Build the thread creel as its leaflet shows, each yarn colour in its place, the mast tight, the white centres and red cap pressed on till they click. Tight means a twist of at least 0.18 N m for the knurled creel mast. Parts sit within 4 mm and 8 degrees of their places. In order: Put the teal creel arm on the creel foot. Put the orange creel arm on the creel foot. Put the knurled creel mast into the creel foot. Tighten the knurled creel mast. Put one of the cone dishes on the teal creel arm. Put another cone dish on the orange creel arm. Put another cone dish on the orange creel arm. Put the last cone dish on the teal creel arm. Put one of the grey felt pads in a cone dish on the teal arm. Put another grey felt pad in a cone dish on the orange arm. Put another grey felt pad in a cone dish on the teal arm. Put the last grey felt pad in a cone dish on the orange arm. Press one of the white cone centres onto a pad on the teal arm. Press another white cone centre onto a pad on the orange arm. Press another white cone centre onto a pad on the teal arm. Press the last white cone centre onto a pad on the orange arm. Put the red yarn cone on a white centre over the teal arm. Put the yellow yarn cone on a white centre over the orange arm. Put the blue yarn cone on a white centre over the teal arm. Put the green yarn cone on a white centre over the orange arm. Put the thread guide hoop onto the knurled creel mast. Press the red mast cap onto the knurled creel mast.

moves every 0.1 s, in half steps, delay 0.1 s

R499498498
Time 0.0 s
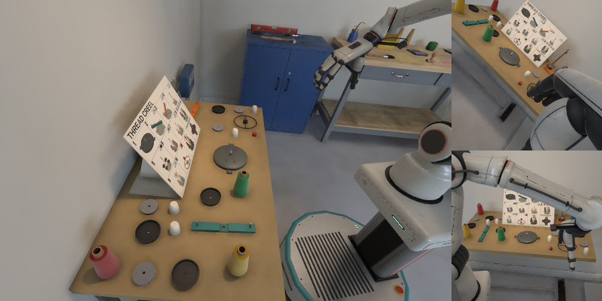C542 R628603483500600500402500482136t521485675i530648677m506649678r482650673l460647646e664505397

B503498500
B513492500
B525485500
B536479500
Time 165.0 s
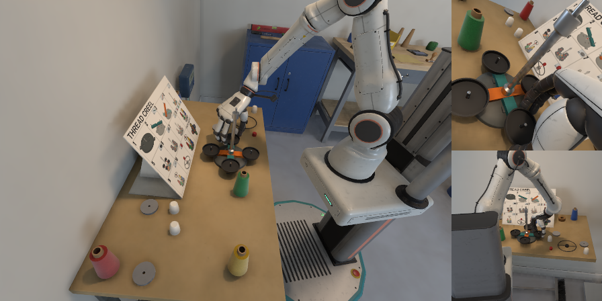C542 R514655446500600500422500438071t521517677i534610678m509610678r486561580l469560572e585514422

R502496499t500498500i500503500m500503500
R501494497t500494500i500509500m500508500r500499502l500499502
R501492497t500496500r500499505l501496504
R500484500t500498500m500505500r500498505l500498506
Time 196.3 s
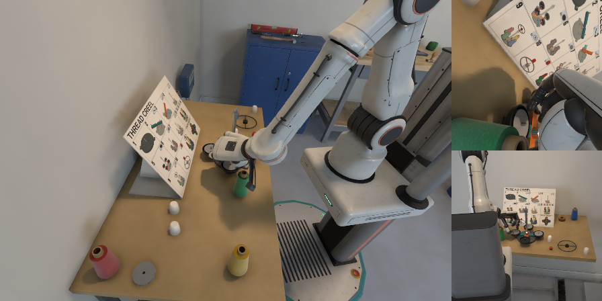C542 R512655404519585549407499537032t520529663i523603665m509563597r486559586l470557578e583509379

R503480501t501499501m500500501r500500501l500500501
R502468499i500501500m500499504r500500503l500500502
R495454494498500501500t500498500i499502500m500499506l501498504
R489446485496502502500m500500506r500500503l501498504
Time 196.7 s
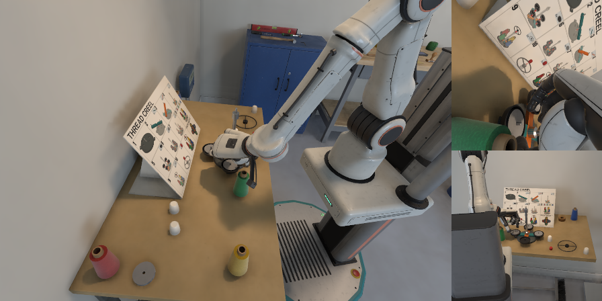C542 R513653404519585549407499537033t521529664i523604665m509563598r486559587l469557579e587507381

R473444466495506503500m500500504r500500503l501499503
R454450444491510504500l500500502
R439468423488514503500r500499502
R430484409486518504500
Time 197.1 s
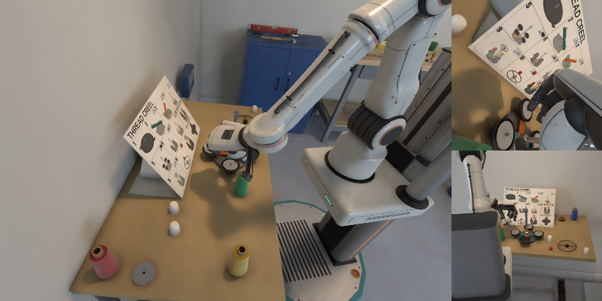C542 R506640396518588544409498540035t521527663i522605665m509562605r486559592l470555584e593505381

R429496401486522507500r500499502
R435504400484524508500
R439510398485524510500
R441514399485526511500
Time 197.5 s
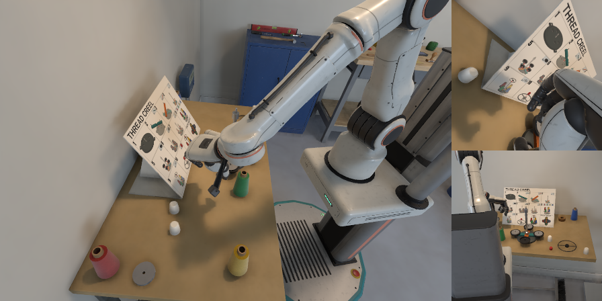C542 R492639374520593532416500555035t521527663i522605665m509562605r486557594l469555584e581510373

R441518399485526511500
R443520399484524512500
R443522399486522513500
R445524402486520513500
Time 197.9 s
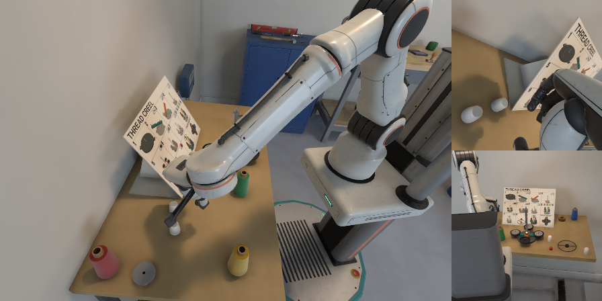C542 R480643354518596520427500569035t521527663i522605665m509562605r486557594l469555584e569521362

R443526399486518513500
R443526399487516515500
R447528401487512515500
R451530406487510515500
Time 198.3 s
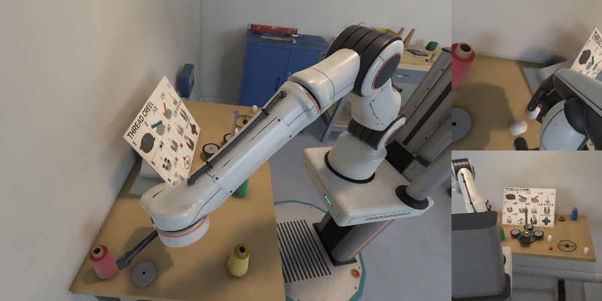C542 R466650328510599508440500580035t521527663i522605665m509562605r486557594l469555584e559536350

R458530420491508513500
R466532437492504511500
R478530462493502508500
R487526482
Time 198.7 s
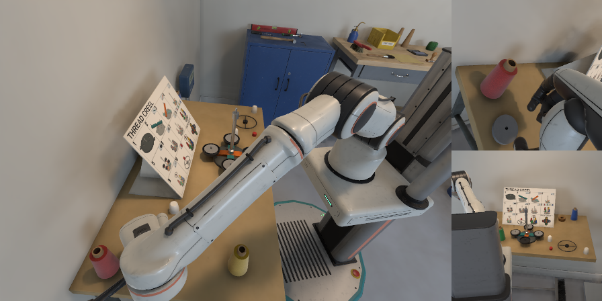C542 R456657309503600502446500584035t521527663i522605665m509562605r486557594l469555584e553552341

R495514494497500504500
hold
hold
hold
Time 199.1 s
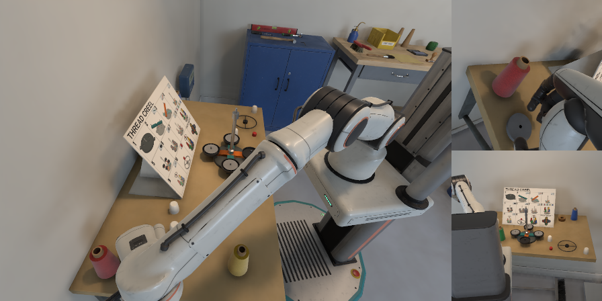C542 R454661306501600500447500584035t521527663i522605665m509562605r486557594l469555584e552557339

hold
hold
R500496504
hold
hold
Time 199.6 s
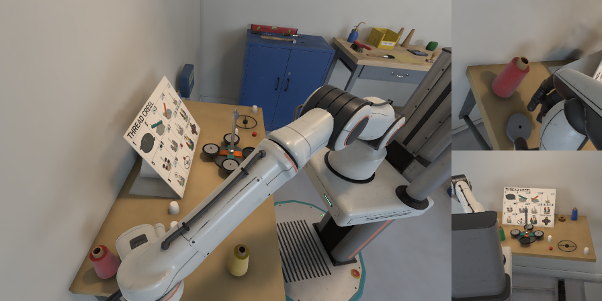C542 R454661306501600500446500584035t521527663i522605665m509562605r486557594l469555584e552556339

hold
R504512503
R504528503
R504534503
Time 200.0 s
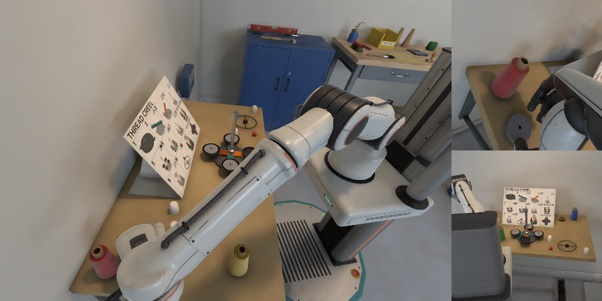C542 R454661306500600500446501584035t521527663i522605665m509562605r486557594l469555584e552556339

R502528504
R502514504
hold
Ri500501500
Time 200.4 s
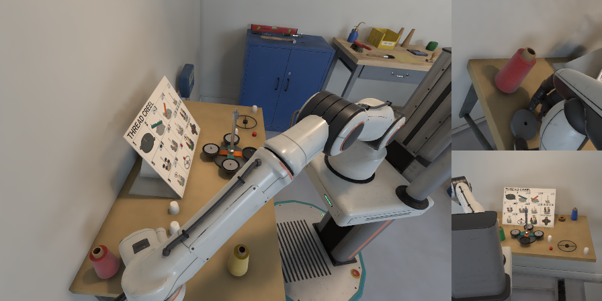C542 R454667307500600500446500584035t521527663i522605664m509562605r486557594l469555584e551559339

Rt501499500
hold
R504506503t501499501
Ri500501501
hold
Rt502499501i500501501
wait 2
Rt502504494i501497495
Rt501504499i501497499m500500499r500500499
R501504502t500507498i501493498m500500496r500500496l501501497
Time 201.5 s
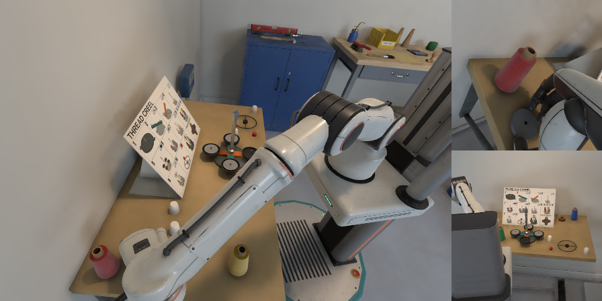C542 R454668307500600500446500584032t523529660i522604662m509562605r486557594l469555584e551559339

Rt500508500i501492500m500500495l501501496
Rt500506499i500494499m500500495r500500496
Rt500503499i500497499m500500496r500500496l501501497
R504498503m500500496r500500496l500501497
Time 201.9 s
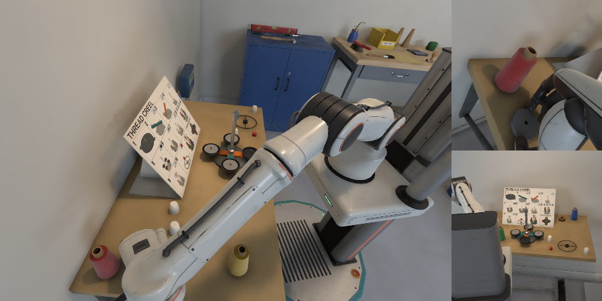C542 R454668307500600500446500584031t522530661i522603662m509562599r486557589l470556580e551559339

R504492503m500501497r500501497l500501497
R501482502
R501472502
R508464512500502500500
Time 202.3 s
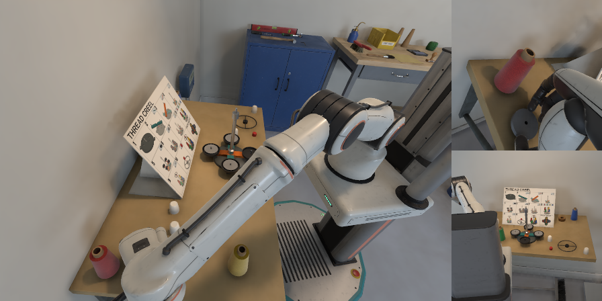C542 R454666307500600500446500584031t522530661i522603662m509563596r486558586l470558577e551558339

R520462528500506500500
R535458550500514500500
R549454572500520500500t501504499m500500501l501500501
R559454587500524500500
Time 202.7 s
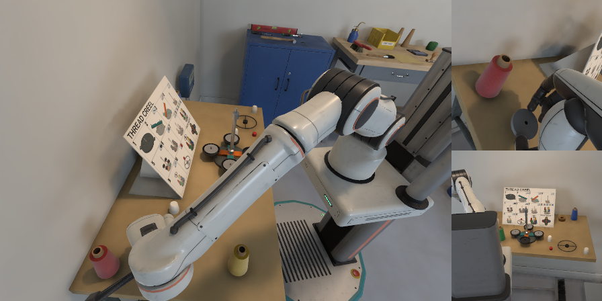C542 R459658314500600499453500588031t522530661i522603662m509563596r486558586l470558577e554549342

R564456594502526499500
R568458596501528497500
R569458600501528497500
R570460602503526496500
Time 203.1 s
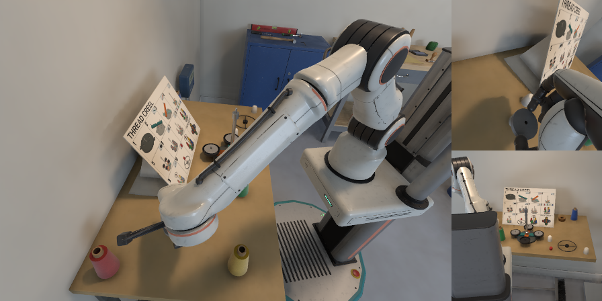C542 R473648334499600498470501595031t523530661i522603662m509563596r486558586l470558578e562531352

R571464599503526496500
R572468596503526496500
R573470598503526496500
R574472600503526496500
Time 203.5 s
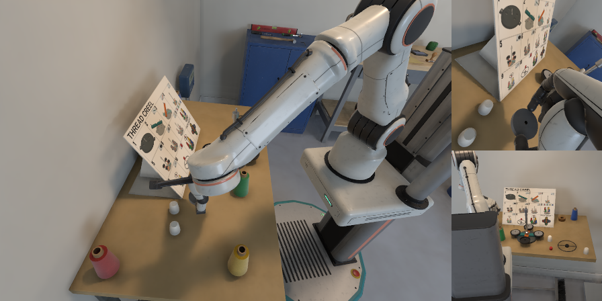C542 R489641355499600498489501599031t523530661i522603662m509563596r486558586l470558578e572518363

R574478600503526496500
R575482602504524498500
R577486601502524499500
R574492600501522497500
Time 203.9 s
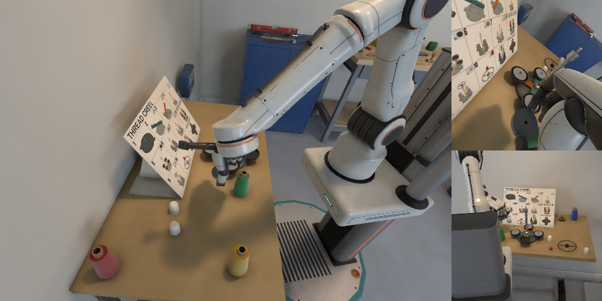C542 R505636376499600499507502600031t523530661i522603662m509563596r486558586l470558578e583510374

R573500603503520496500
R571508604504516498500
R568516603504514498500
R563524601504512498500
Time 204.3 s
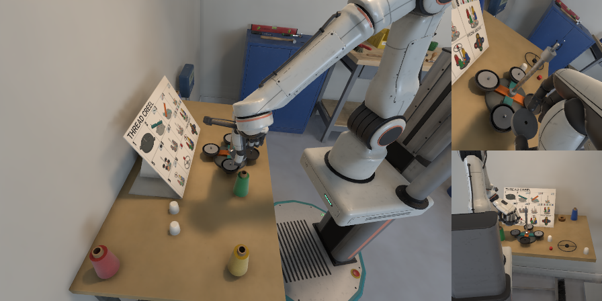C542 R520637398499600498520502598031t523530661i522603662m509563596r486558586l470558578e594504383

R557534601504508498500
R547538591504506498500
R540542576
R527538553
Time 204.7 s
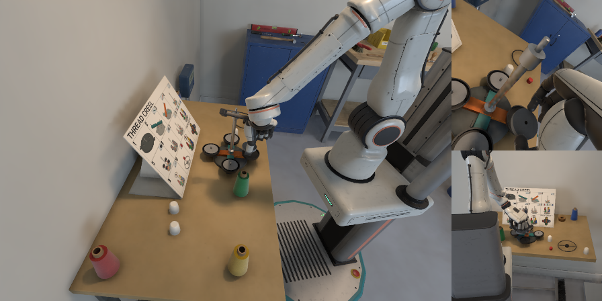C542 R532645419500600498526502597031t523530661i522603662m509563596r486558586l470558578e598503388

R517534532
R507524514
R500512504503502501500
hold
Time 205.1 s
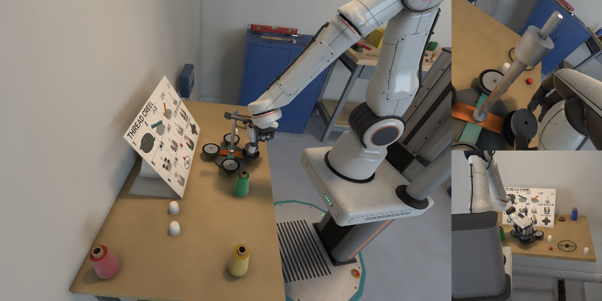C542 R535651425500600499526501597031t523530661i522603662m509563596r486558586l470558578e594504390

R500498500
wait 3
R500500500
hold
hold
R502500499
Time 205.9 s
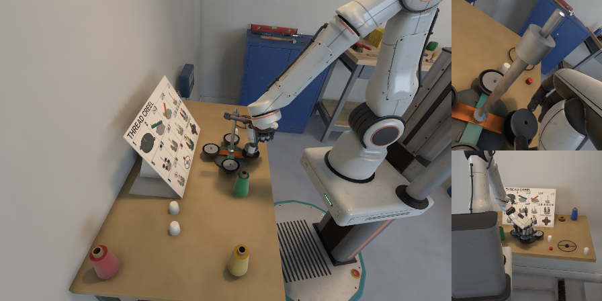C542 R535651425499600500527501596031t523530661i522603662m509563596r486558586l470558578e594504390

R502504499
R503508496502500499500
R503510496
R502510499
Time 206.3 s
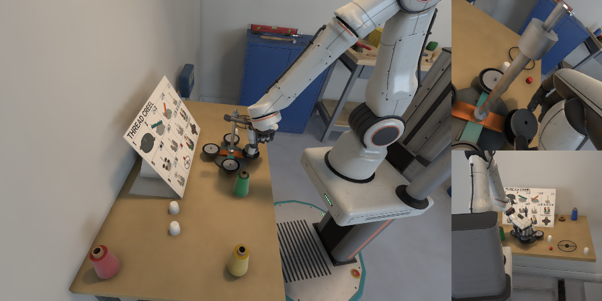C542 R535653424500600500527500596031t523530661i522603662m509563596r486558586l470558578e592505390

R500508500
R500508500
R500508500
R502508499
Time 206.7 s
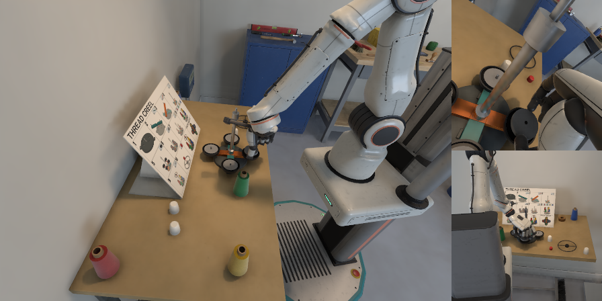C542 R535655424500600501527500596031t523530661i522603662m509563596r486558586l470558578e590505390

R502508499
R501508502
R501506502
hold
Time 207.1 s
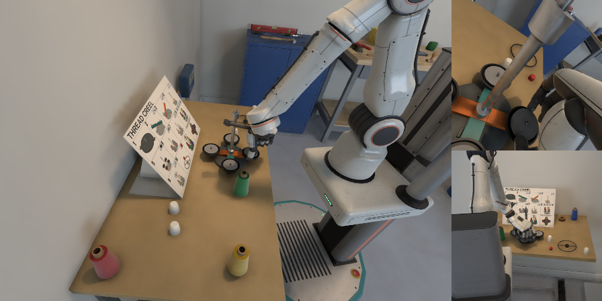C542 R535657424500600500527500596031t523530661i522603662m509563596r486558586l470558578e588506390

hold
Rt500502499i500498499
Rt500501500i500499500
Rt500499501i500501501
R500498500t499499503i500501503
hold
R500498500t498499502
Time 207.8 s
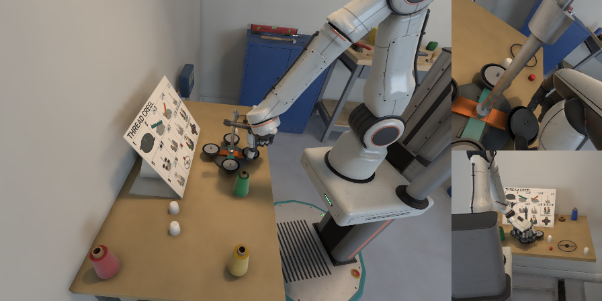C542 R535657424500600501527500596032t522529662i522604663m509563596r486558586l470558578e588506390

Rt498499501
R502498499
R503492501t500499501
R501480502t501499500i499501500
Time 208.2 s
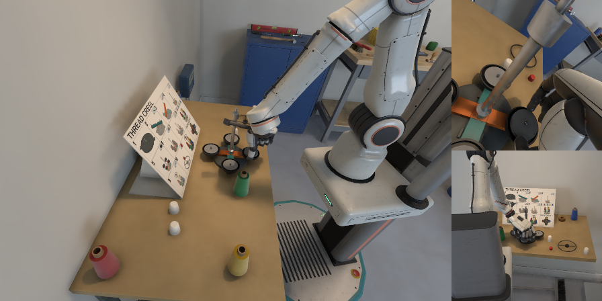C542 R535656424500600500527500596033t521529663i522604665m509563596r486558586l470558578e589506390

R499472498t501499500m500500502r500500502l500499502
R495472494500504500500i500501500m500499505r500500503l500498503
R494478492498508501500t500499500m500499507r500499506l500498504
R496488495r500498504l501499503
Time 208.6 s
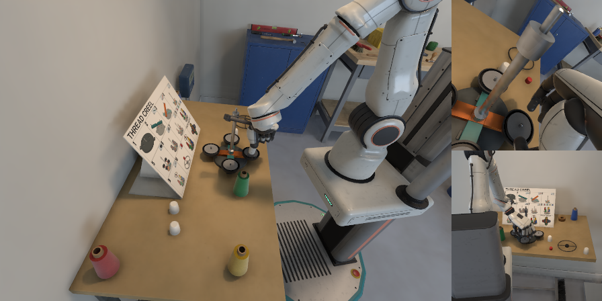C542 R535651423500600500528500596034t522528664i522605665m509562599r486558588l470556580e593504390

Rm500500503r499500503l500500503
R500500500m500500502r499500502
Rl500500502
Rt500499500i500501501r500500501
Rt501494505i500508507m500500510
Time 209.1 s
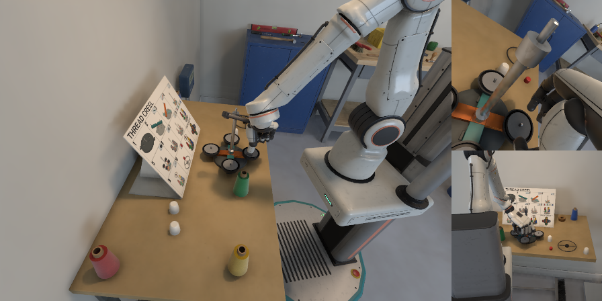C542 R534650423499600500530501595034t522528664i522605665m509562605r486557593l469556584e594504390

Rt503481511i503523512m498511538
Rt502472513i508529512m498547564
Rt499468506i509529504m499581557
Rt497477500i508514500m502572529
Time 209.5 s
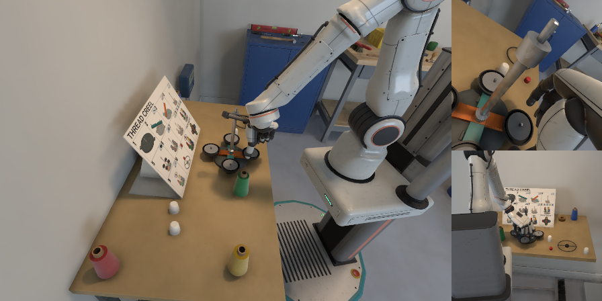C542 R534650423499600500530501595073t524508675i525630678m506575649r486557594l469555585e594504390

Rt499489499i505508499m503536505
Rt499495499i503505499m502513499
hold
Ri500501500m500504500
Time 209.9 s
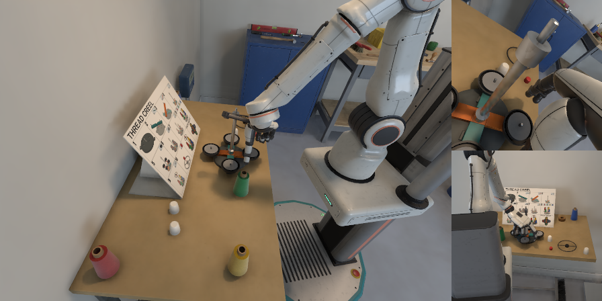C542 R534650423499600500530501595136t522485676i534648677m509645678r486557594l469555585e594504390

R498494496500502500500t500505501i500493501m500494500
R492484488500508500500t500511501i500488501m500488500
R478474473500518500500t500512501i500487500m500487500
R459474451500532500500t500512500i500489500m500487500
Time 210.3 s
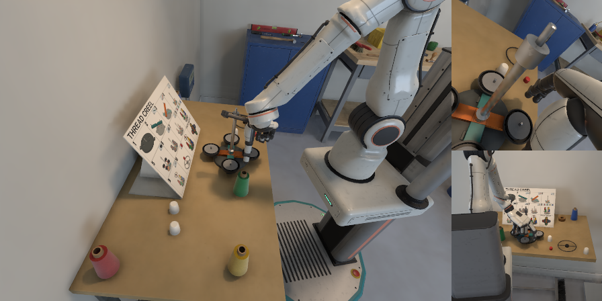C542 R533648422499600500533500595129t522491677i534641678m509642678r486557594l469555585e594504389

R441478431499544498500t500512500i500488500m500487500
R425482416499548498500t500512500i500488500m500488500
R413486410497544499500t500512500i500489500m500488500
R405490412497536499500t500511500i500488500m500488500
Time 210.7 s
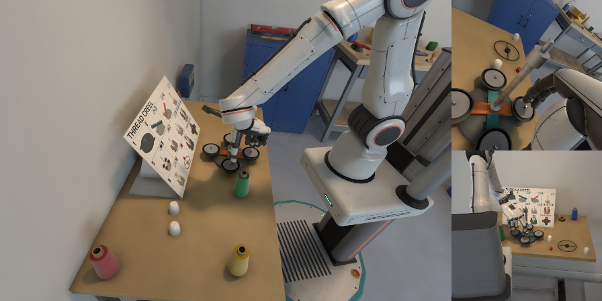C542 R521643408499600501559499581097t522507677i534624678m509625678r486557594l469555585e582509385

R402496414496528500500t500510500i500488500m500488500
R403500416496518502500t500510500i500488500m500488500
R403502416496510502500t500510500i500488500m500488500
R406506414t500509500i500488500m500488500
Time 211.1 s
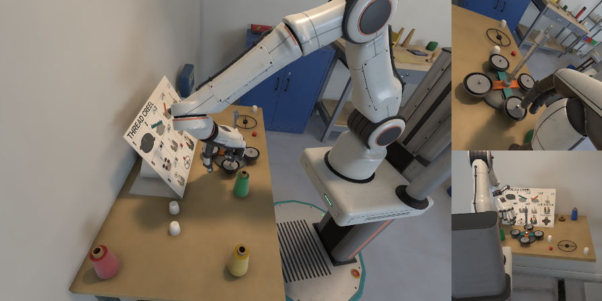C542 R500641389501600501576498565068t522520677i534609678m509609678r486557594l469555585e563520379

R407510411t500510500i500495500m500495500
R411516409497494504500t500510500i500495500m500495500
R419520412497490504500t500501500m500499500
R432528422497488504500t500499500i500499500
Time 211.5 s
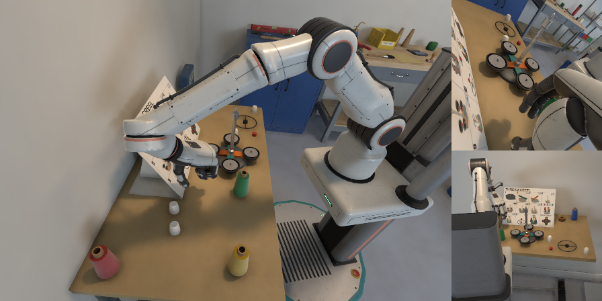C542 R482643372502600501577498564047t522531677i534599678m509599678r486557594l469555585e548538369

R448532443497490504500t500503500i500499500m500498500
R467532463t500506499i500498499r500500499l501500499
R483526482497496504500t500501500i500499500m500500501r500500501l501500500
R493514494t500502500i500499500m500499500r500500501
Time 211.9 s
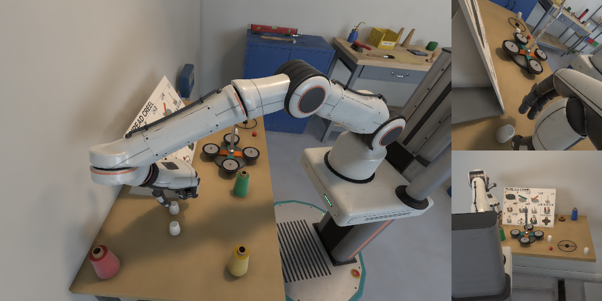C542 R468650356502600501572498569039t522535677i534596678m509596678r486557594l470555584e540555362

Rt500505499i500498500m500498499r500500498l500500499
Rt500501500i500501500m500499500r500500499l500500501
R501498502i500501500l500500501
R499504503r500500501
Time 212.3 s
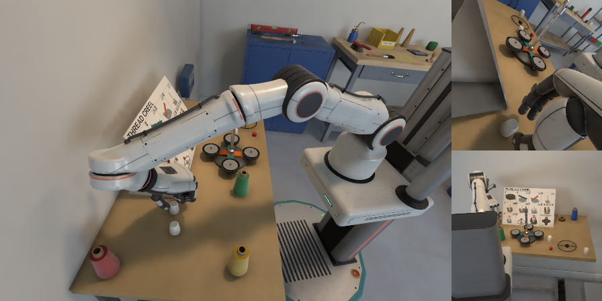C542 R467652355501600500571500570035t522539676i534595678m509595677r486557593l470555584e540556361

R494522510
R491536513499500503500
R494542512
R498534505
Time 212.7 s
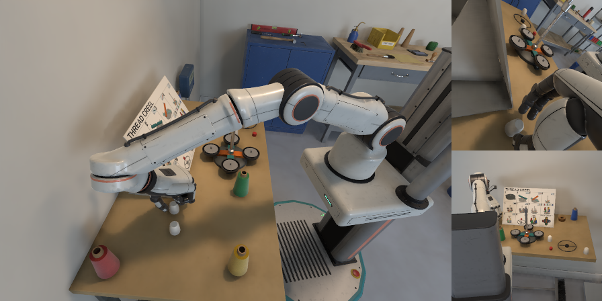C542 R466656356500600500571500570038t521537677i534596678m509596678r486557594l469555585e539559362

hold
R501502502
hold
hold
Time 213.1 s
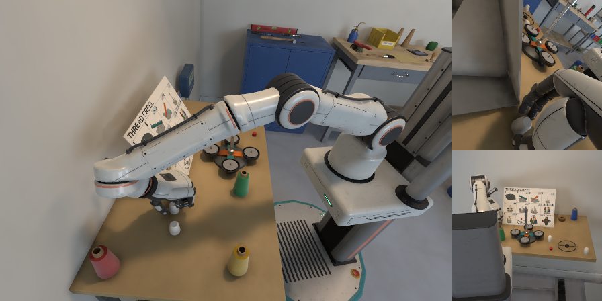C542 R465661357500600500571501570038t521537677i534596678m509596678r486557594l469555585e538561362

hold
hold
R503498501
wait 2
Rt500501500i500499500m500498500
Rt500505500i500495500m500494500
hold
Rt500505500i500495500m500494500
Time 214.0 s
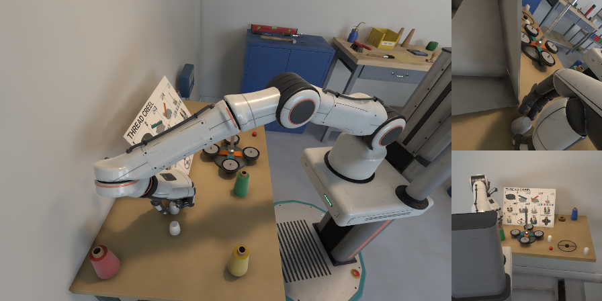C542 R465661357499600499571501570034t521538677i534594678m509593678r486557594l469555585e538561362

Rt500504500i500495500m500494500
Rt500504500i500495500m500494500
Rt500499500i500495500m500499499
Ri500495500m500500499
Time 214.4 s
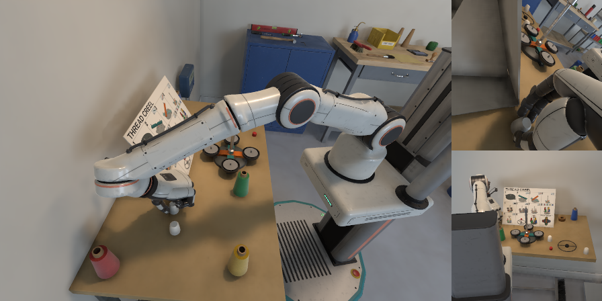C542 R465661357499600499571501570023t522543677i534587678m509587679r486557594l469555585e538561362

Rt500504499i500499500m500497499l501500499
Rt501517496i499496498m500491497r500501497l501501497
Rt502525493i498492497m499488496r500500496l501501496
R504488503i498491497r500500496l501501496
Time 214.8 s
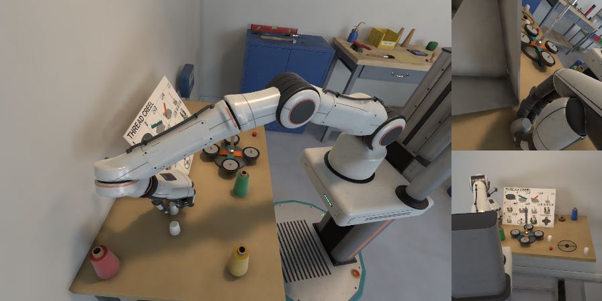C542 R465661357499600499571501570021t522543677i534585678m509585678r486557593l470556584e538561362

R504474503r500500496l501501496
R513458509i498489497m500488495r500500496
R527448520t501522493i498489496r500501496l500501497
R546442540500502500500t502525492i498488496m500487494r500501496l500500497
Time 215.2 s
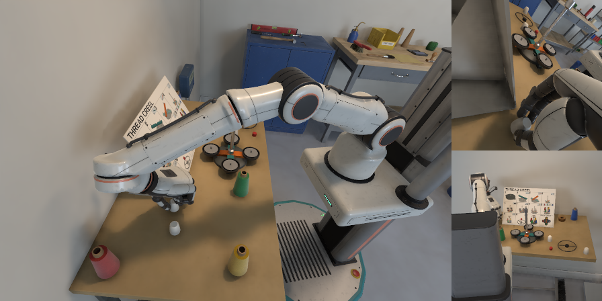C542 R466657357499600499571501570019t522545676i534586678m508585678r486557588l470557579e539556363

R564440560499506498500t502528490i498487495m499485493r500501496l500501497
R577448579499508498500t503529490r500501496l500501497
R582464589501510497500l500501497
R587478594i497487495m499484493r499502498
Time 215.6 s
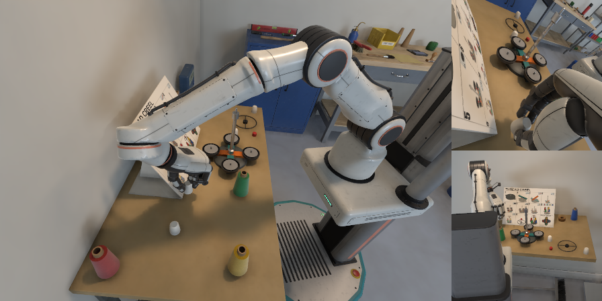C542 R479644369498600498573502568018t522545676i534585678m509585678r486558582l469558575e550536370

R588488593
R588490589501498497500
R588492587503494496500t502529490r500502499l500501499
R579496578503492496500
